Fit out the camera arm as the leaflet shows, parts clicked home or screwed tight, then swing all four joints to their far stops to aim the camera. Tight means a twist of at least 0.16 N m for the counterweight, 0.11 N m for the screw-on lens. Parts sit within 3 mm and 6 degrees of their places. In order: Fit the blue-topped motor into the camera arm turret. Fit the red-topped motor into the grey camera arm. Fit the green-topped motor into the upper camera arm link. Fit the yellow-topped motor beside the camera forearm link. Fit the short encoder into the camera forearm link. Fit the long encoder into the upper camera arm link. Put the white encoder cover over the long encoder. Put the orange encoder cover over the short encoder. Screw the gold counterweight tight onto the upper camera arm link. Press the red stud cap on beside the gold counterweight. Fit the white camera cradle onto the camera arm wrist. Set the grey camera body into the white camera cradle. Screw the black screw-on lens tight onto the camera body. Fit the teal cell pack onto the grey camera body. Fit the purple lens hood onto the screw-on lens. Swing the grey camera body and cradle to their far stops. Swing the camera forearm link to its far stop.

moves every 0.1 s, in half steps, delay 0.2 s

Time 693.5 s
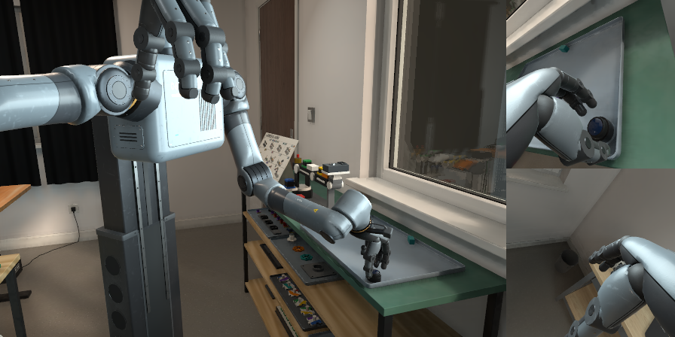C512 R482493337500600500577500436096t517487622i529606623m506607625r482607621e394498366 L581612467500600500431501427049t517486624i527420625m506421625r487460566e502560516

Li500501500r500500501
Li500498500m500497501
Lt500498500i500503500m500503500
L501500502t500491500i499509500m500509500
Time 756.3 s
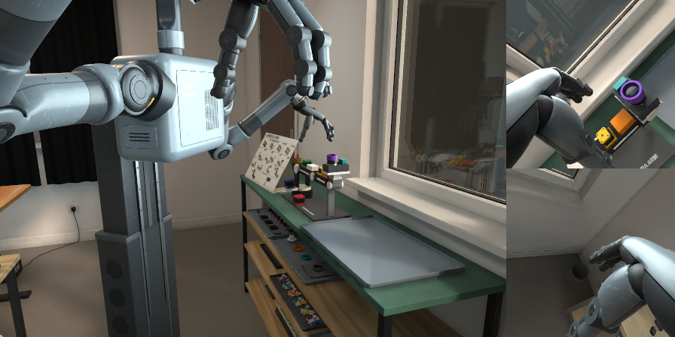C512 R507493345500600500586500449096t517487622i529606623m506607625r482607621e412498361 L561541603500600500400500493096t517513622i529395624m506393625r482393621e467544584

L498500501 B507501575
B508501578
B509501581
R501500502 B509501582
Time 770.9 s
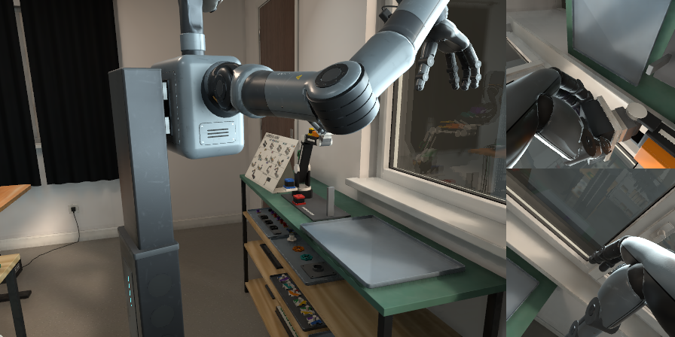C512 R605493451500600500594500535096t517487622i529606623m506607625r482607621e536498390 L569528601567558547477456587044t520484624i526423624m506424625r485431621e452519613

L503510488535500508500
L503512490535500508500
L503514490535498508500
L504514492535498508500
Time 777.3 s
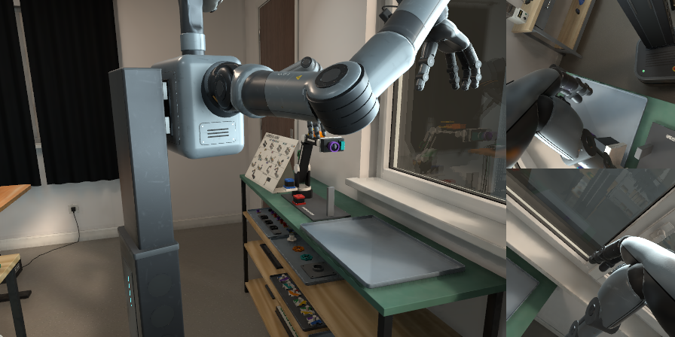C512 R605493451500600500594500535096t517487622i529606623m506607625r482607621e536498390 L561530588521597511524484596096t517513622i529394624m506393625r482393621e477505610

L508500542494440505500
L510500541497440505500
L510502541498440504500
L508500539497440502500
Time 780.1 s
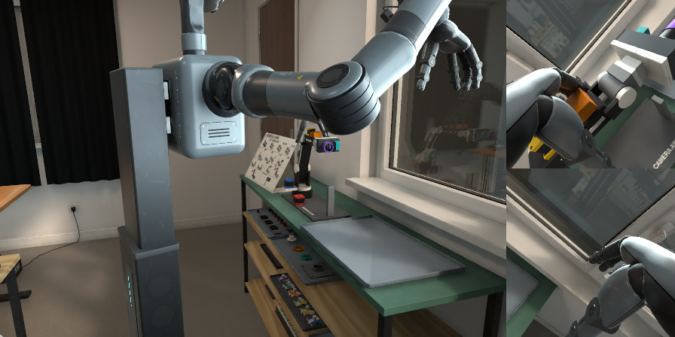C512 R606493451500600500594500535096t517487622i529606623m506607625r482607621e536498390 L561544621501600500400501506096t517513622i529390622m506393625r482393621e450514616

L388502517498534501500i499506502
L394502531498536501500i499507503
L400502541498536501500
L407502554500536503500i499507503
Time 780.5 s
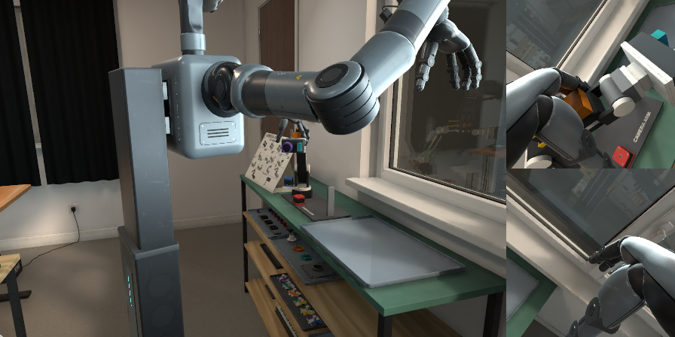C512 R605493451500600500594500535096t517487622i529606623m506607625r482607621e536498390 L539544623501600500404501529096t517513622i529391622m506393625r482393621e431510617

L412502563500538503500
L419504575500538503500
L427504584498536501500i499506502
L438502593498536501500
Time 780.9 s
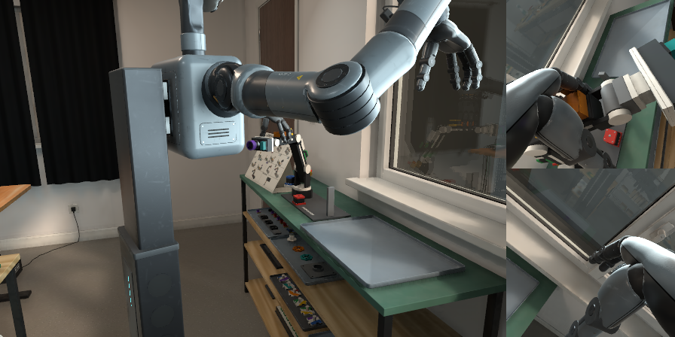C512 R605493451500600500594500535096t517487622i529606623m506607625r482607621e536498390 L521544634501600500415500553096t517513622i529394623m506393625r482393621e421505616

L449502597501534502500
L463502586501528502500i500502501r500503501
L477502567501520502500i500499500r501505502
L487502541501510502500r501507503
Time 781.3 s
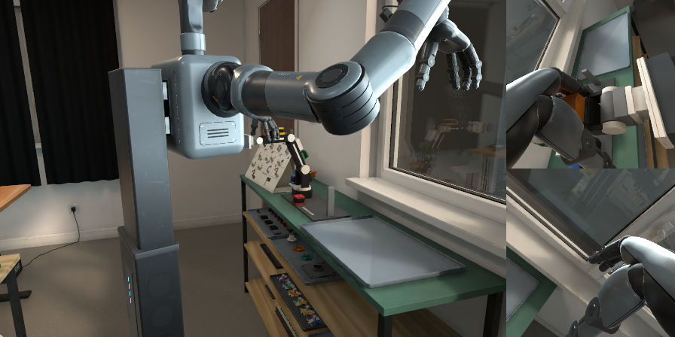C512 R605493451500600500594500535096t517487622i529606623m506607625r482607621e536498390 L510544652501600500431500573096t517513622i529398625m506393625r482388619e426506617

Li500497499r501509503
Li500496499r501510504
Lr501511504
L495502507r501512504
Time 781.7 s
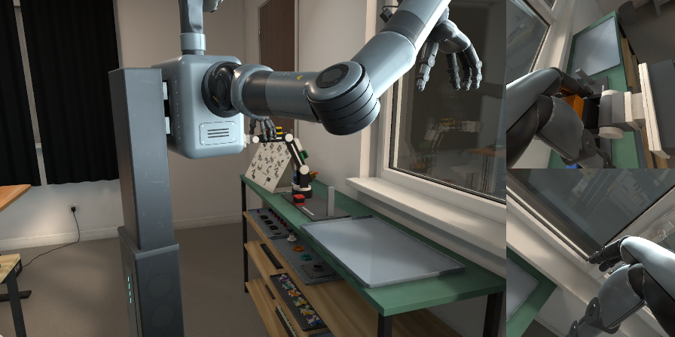C512 R605493451500600500594500535096t517487622i529606623m506607625r482607621e536498390 L508544658500600500437500578096t517513622i529397625m506393625r481388619e434506618

L497504493498492501500r501513504
L501502479498490501500r501513503
L501488476500490500500r501511503
L502468480e480482501
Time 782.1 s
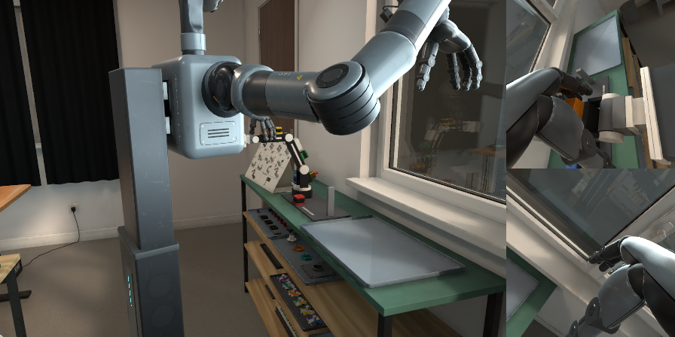C512 R605493451500600500594500535096t517487622i529606623m506607625r482607621e536498390 L509544656500600500435500576096t517513622i529394624m506393625r482394621e432506618

L503436488500496500500r500501500e494470505
L505408493r499494498e505466506
R502502496 L504392499r499492498e513462507
L503394500r499492498
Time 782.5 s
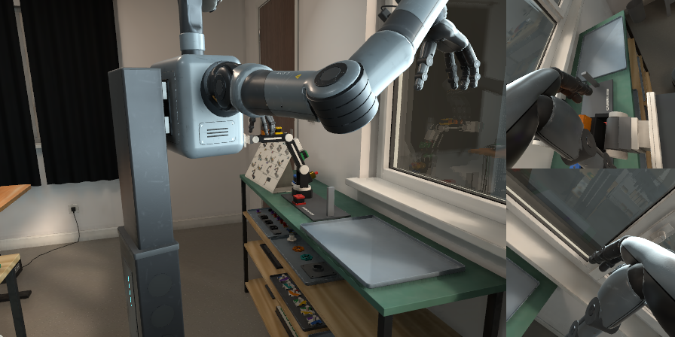C512 R605493452500600500594500535096t517487622i529606623m506607625r482607621e536498390 L509535653500600501432499574096t517513622i529394624m506393625r483402623e428503618

L500414500
L498440501
R500498503 L498470501
R500500503 L498490501
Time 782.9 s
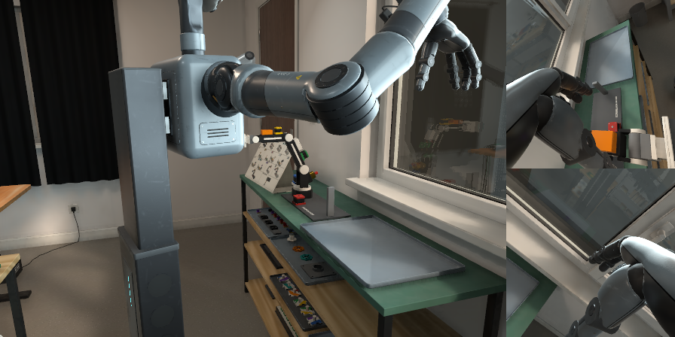C512 R605493451500600500594500535096t517487622i529606623m506607625r482607621e536498390 L509514652500600501432499574096t517513622i529394624m506393625r482393621e432495619

hold
hold
hold
hold
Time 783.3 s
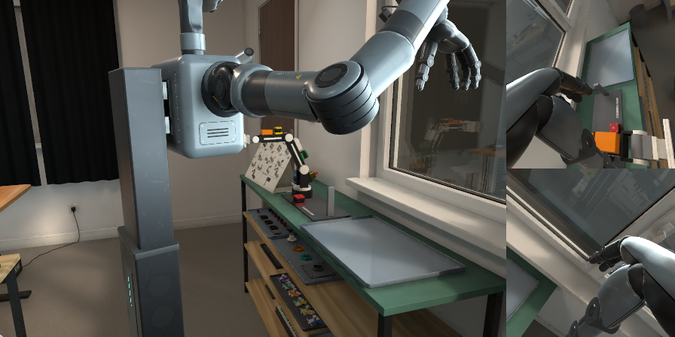C512 R605493452500600500594500535096t517487622i529606623m506607625r482607621e536498390 L509512653500600500433500574096t517513622i529394624m506393625r482393621e433494619

hold
hold
hold
hold
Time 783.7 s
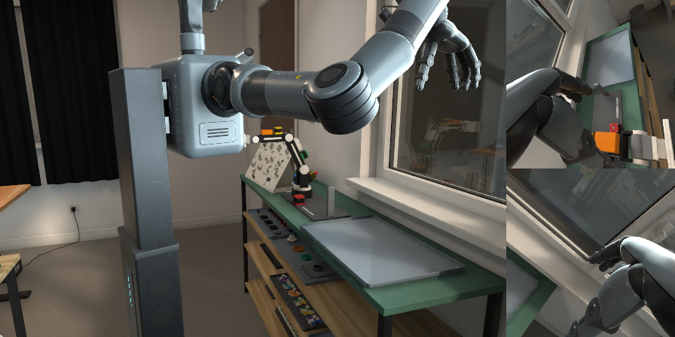C512 R605493452500600500594500535096t517487622i529606623m506607625r482607621e536498390 L509512653500600500432500574096t517513622i529394624m506393625r482393621e433494619

hold
hold
hold
hold
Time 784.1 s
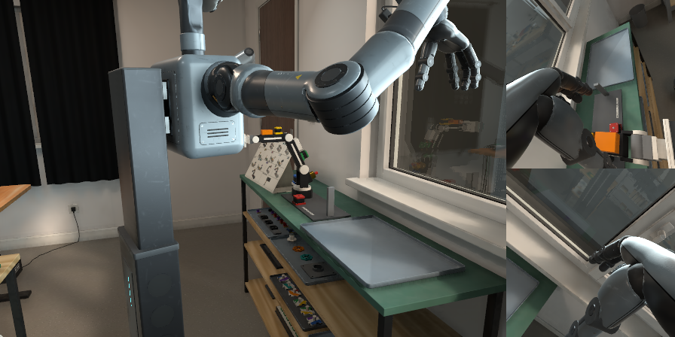C512 R605493452500600500594500535096t517487622i529606623m506607625r482607621e536498390 L509512653500600500432500574096t517513622i529394624m506393625r482393621e433494619

done
